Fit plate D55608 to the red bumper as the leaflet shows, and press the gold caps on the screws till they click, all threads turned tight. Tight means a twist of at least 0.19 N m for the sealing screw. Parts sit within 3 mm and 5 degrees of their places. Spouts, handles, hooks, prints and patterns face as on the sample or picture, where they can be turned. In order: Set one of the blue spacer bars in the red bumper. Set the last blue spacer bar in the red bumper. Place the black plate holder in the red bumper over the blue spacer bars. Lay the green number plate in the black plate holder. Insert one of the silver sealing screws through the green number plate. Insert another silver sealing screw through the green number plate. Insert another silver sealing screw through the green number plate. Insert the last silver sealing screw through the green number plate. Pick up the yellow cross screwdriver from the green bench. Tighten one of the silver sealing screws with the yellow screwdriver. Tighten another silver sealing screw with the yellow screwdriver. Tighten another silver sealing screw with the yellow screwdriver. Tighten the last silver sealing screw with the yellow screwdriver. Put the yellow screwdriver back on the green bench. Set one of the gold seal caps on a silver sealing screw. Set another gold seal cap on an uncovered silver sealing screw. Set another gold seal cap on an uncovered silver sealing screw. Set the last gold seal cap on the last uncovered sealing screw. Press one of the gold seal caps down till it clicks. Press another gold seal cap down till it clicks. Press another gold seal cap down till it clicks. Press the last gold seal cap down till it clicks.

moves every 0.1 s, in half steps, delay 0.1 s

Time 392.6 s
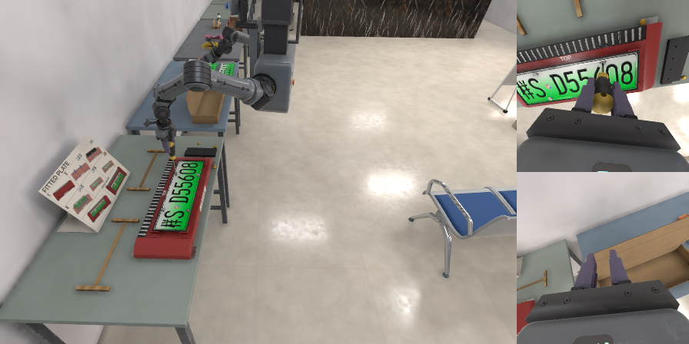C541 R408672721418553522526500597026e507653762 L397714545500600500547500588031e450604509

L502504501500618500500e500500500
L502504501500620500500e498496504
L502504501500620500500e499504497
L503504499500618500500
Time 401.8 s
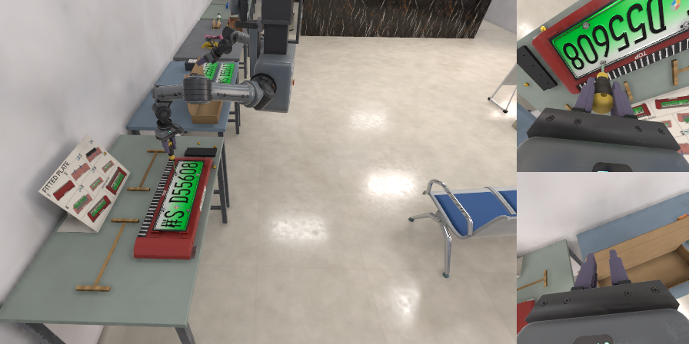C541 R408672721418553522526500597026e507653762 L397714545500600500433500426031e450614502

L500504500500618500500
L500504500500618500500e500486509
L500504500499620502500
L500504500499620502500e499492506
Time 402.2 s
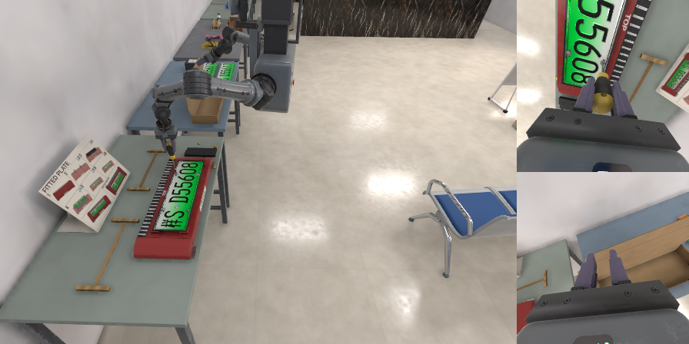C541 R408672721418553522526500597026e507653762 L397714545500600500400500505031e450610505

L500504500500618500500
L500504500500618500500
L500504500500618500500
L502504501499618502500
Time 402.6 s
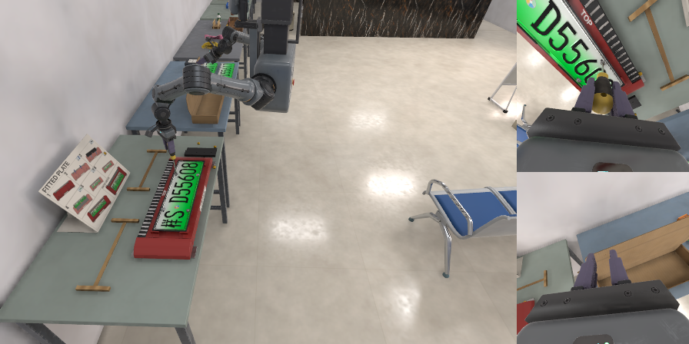C541 R408672721418553522526500597026e507653762 L397714545501600500441500581031e449607507

L502504501499620502500e501494507
L502504501500620500500e500502500
L500504500500618500500e499504497
L502504501500618500500e498502499
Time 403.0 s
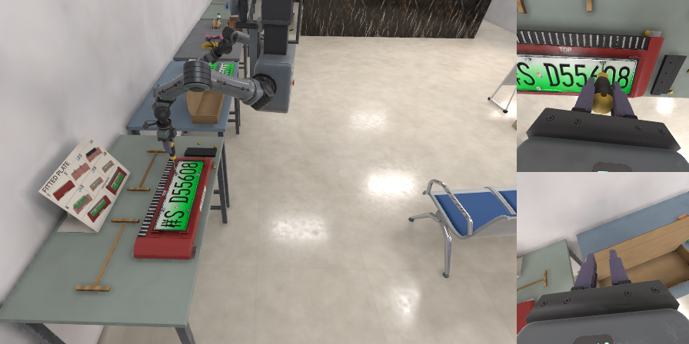C541 R408672721418553522526500597026e507653762 L397714545500600500527500596031e450604509

L502504501500618500500e499504497
L502504501500620500500e500500500
L502504501500618500500e499498502
L502504501500618500500e500500500
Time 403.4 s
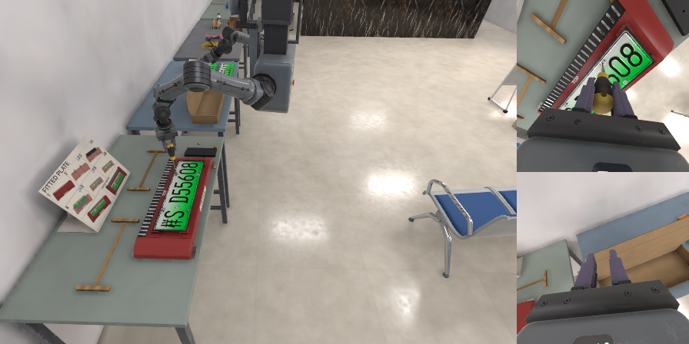C541 R408672721418553522526500597026e507653762 L397714545500600500592500539031e449604509

L502504501500620500500e499504497
L503504499500618500500
L501504498500610500500
L500504500500570500500
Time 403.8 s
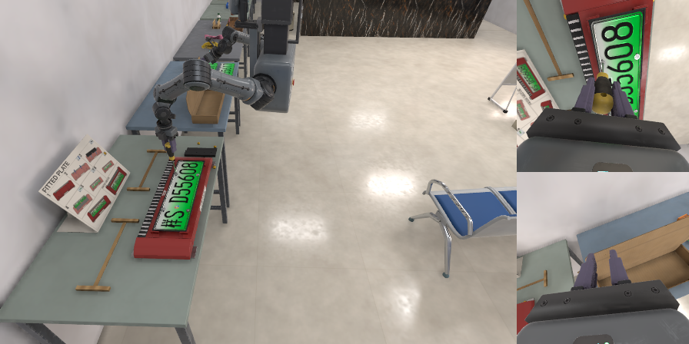C541 R408672721418553522526500597026e507653762 L397714545500600500589500454031e450603510

hold
L502504501500504500500
hold
hold
L500496500
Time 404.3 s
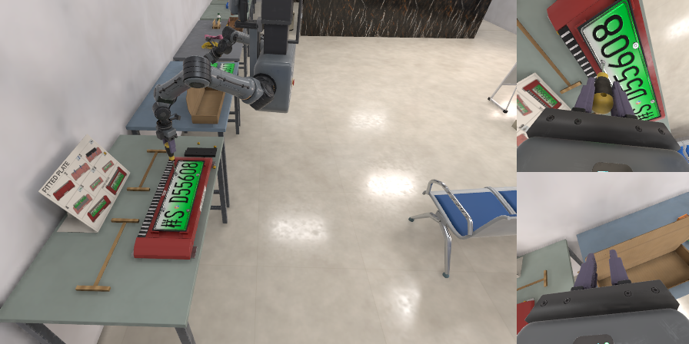C541 R408672721418553522526500597026e507653762 L397714545500600500577500437031e450601512

L500490500500492500500
L500490500500450500500
L500496500500406500500e501522480
L500500500500386500500
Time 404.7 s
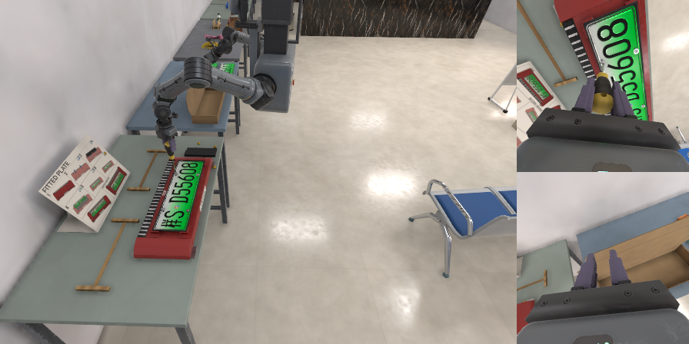C541 R408672721418553522526500597026e507653762 L397713545500600500591500459031e450601511

L498500499500382500500
L498500499500384500500
L500500500500384500500
L500500500500382500500e499524484
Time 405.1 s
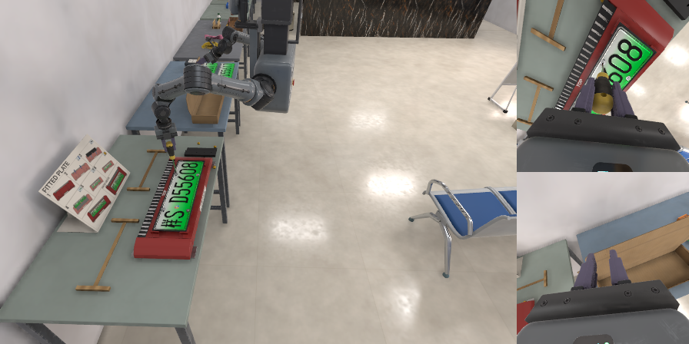C541 R408672721418553522526500597026e507653762 L397713545500600500590500545031e450606507

L500500500500382500500
L501500498500382500500
L498500499498382499500e497522487
L498500499498384499500
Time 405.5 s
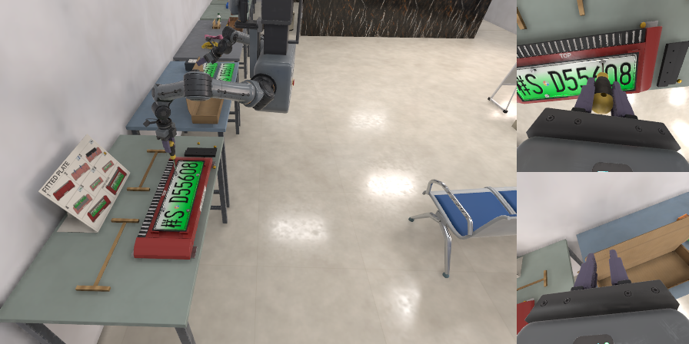C541 R408672721418553522526500597026e507653762 L397713545500600500521500598031e450611504

L501500498500382500500
L503500499500382500500e501502498
L500500500500382500500
L500498500500384500500
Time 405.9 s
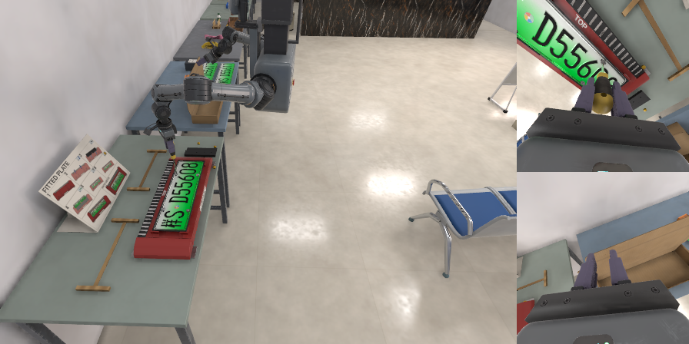C541 R409672721418553522526500597026e507653762 L397713545500600500437500577031e450614502

L501498498500384500500e501494503
L502500501498382499500
L499500502498382499500
L500500500500382500500e502496501
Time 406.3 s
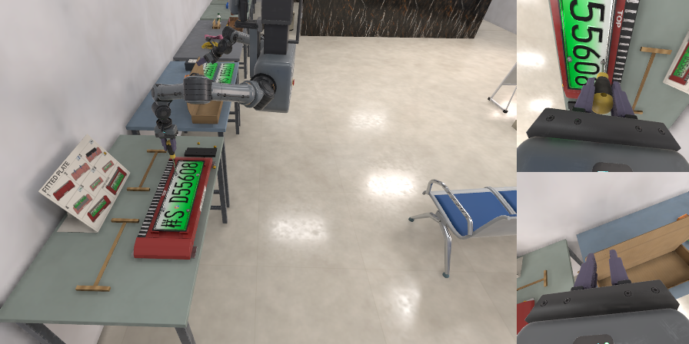C541 R408672721418553522526500597026e507653762 L397713545500600500400500499031e450614502

L500498500500382500500
L502498501500382500500e502496501
L502502501500390500500
L500506500500432500500
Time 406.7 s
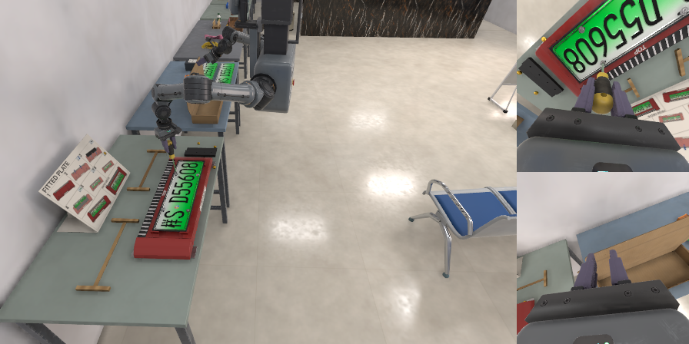C541 R408672721418553522526500597026e507653762 L397713545500600500438500422031e450614502

L500510500500486500500
L498508499500546500500
L500504500500594500500
L500504500500614500500
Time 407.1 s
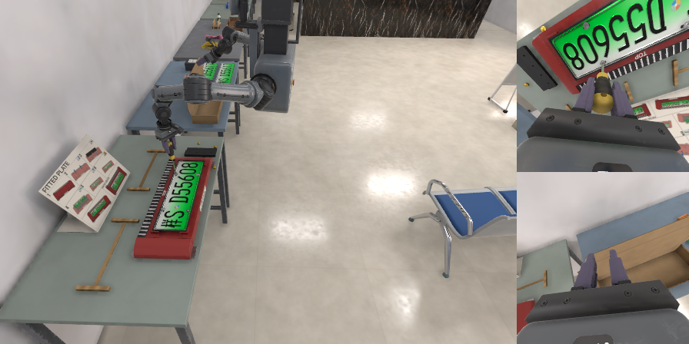C541 R408672721418553522526500597026e507653762 L397714545500600500433500425031e450614502

L500504500500618500500
L501504498500618500500
L501504498500618500500e499492506
L500504500499618502500
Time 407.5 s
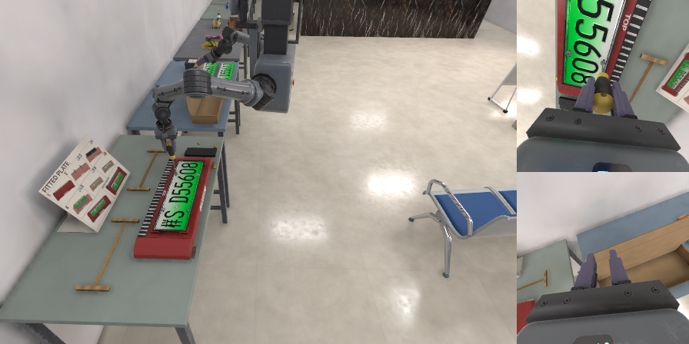C541 R408672721418553522526500597026e507653762 L397714545500600500400500505031e450609505

L502504501499618502500
L500504500500620500500
L500504500500620500500
L502504501499620502500e499490511
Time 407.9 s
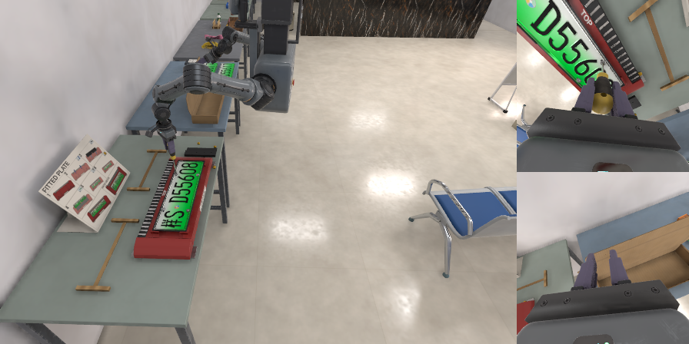C541 R408672721418553522526500597026e507653762 L397714545501600500441500581031e450606508

L502504501499618502500e500500500
L500504500500618500500e498504499
R500500500 L500504500500618500500e498504499
L502504501500620500500
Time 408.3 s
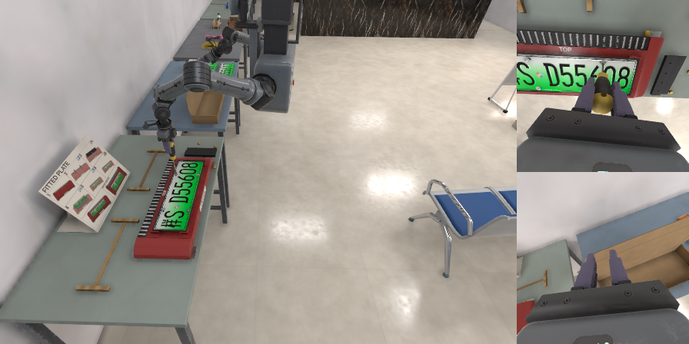C541 R408672721418553522526500597026e507653762 L397714545501600500526500596031e449604509

L502504501500620500500e500500500
L502504501500618500500e499504497
L502504501500618500500e499504497
L502504501500618500500e500504496
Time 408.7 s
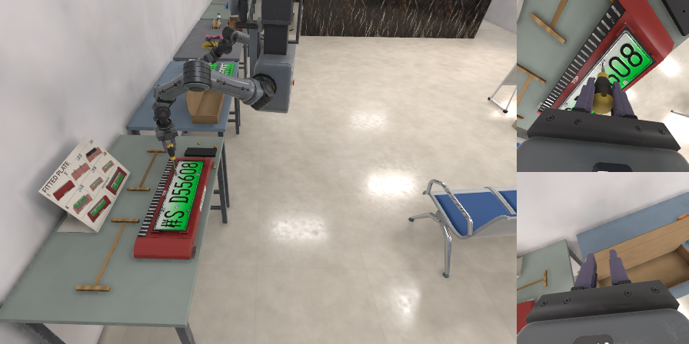C541 R408672721418553522526500597026e507653762 L397714545500600500592500540031e449604510

L503504499500618500500
L503504499500618500500e501486512
L503504499500610500500
L500504500500570500500
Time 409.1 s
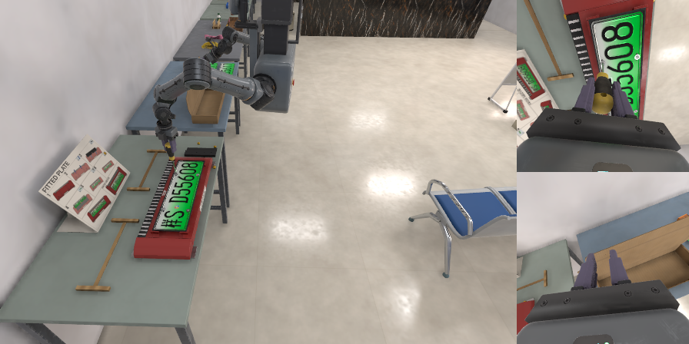C541 R408672721418553522526500597026e507653762 L397714545500600500589500454031e450603511

L500504500
L500504500500504500500
hold
L502502501
L502496501
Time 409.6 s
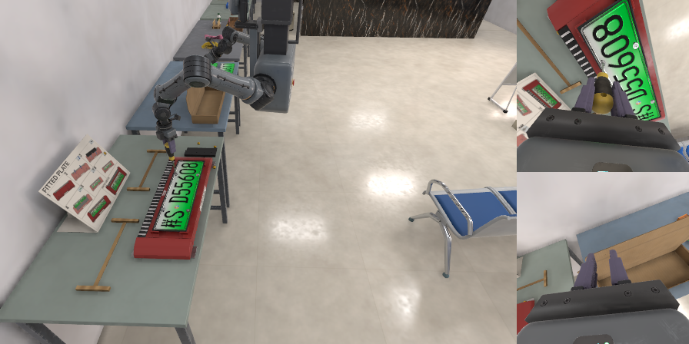C541 R408672721418553522526500597026e507653762 L397714545500600500577500437031e450601512

L500490500500492500500
L500492500500450500500
L499496502500406500500e498536468
L500500500500386500500
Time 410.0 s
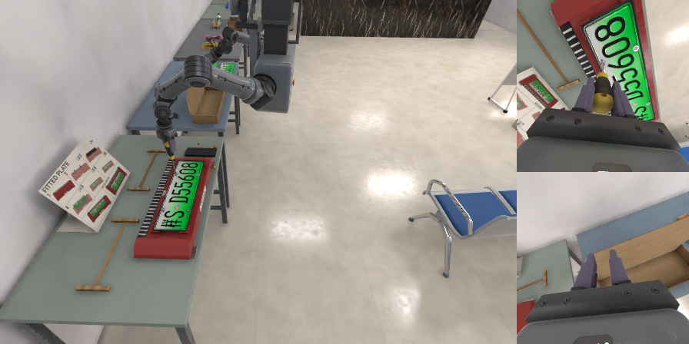C541 R408672721418553522526500597026e507653762 L397713545500600500587500450031e450601511

L499500497500382500500
L498500499500382500500e499524484
L498500499500384500500
L500500500500384500500
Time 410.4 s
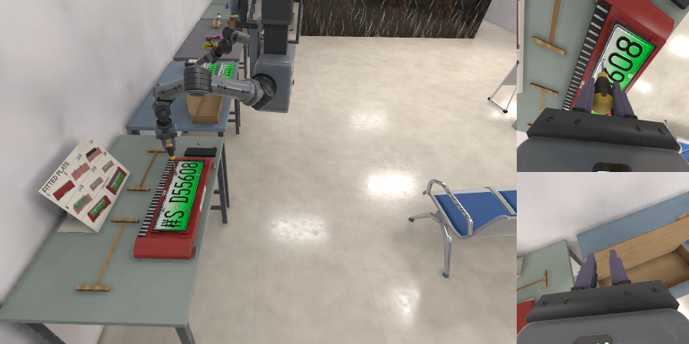C541 R408672721418553522526500597026e507653762 L397713545500600500594500535031e450608506

L500500500500382500500
L498498499500382500500
L501500498500384500500
L501500498500382500500
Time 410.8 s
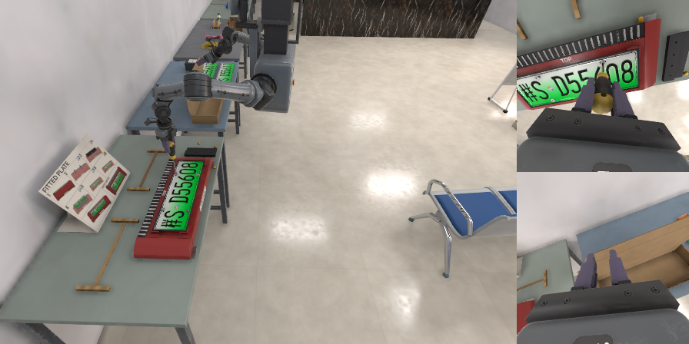C541 R408672721418553522526500597026e507653762 L397713545500600500531500595031e450612503

L500500500500388500500
L500500500498416499500
L500500500498446499500
L500498500500458500500
